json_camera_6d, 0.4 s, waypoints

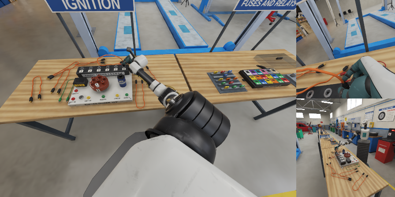R -200 -297 804, -83 21 53, 14 -83 54, 7, tips 15 31 124, 15 61 126, 6 44 74, -10 40 66, -22 39 60. Base. Head -52 55. Camera 640, 3 -55 -83
{"arm": {"position": [-0.200, -0.297, 0.804], "rotation": [-0.547, -0.522, -0.654, 0.139, -0.827, 0.544], "gripper": 0.007, "thumb": [0.015, 0.031, 0.124], "index": [0.015, 0.061, 0.126], "middle": [0.006, 0.044, 0.074], "ring": [-0.010, 0.040, 0.066], "little": [-0.022, 0.039, 0.060]}, "base": [0.000, 0.000, 0.000], "head": [-0.913, 0.961]}

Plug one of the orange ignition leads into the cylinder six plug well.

{"arm": {"position": [-0.200, -0.296, 0.805], "rotation": [-0.547, -0.523, -0.654, 0.139, -0.827, 0.545], "gripper": 0.000, "thumb": [0.015, 0.037, 0.124], "index": [0.015, 0.060, 0.126], "middle": [0.006, 0.044, 0.074], "ring": [-0.010, 0.040, 0.065], "little": [-0.021, 0.039, 0.059]}, "base": [0.000, 0.000, 0.001], "head": [-0.912, 0.961]}
